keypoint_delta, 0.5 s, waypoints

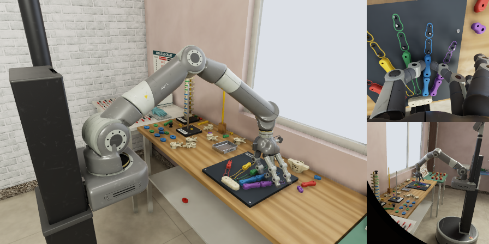R 365 604 899, 5 99 -10, 41 -12 -91, 10, tips 0 -18 176, 30 113 166, 0 15 178, -30 113 166. Base. Camera 644, 0 37 93, 100 0 0

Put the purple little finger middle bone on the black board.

R517475488491502511513499496t500494500i500509494m500506500r500508494
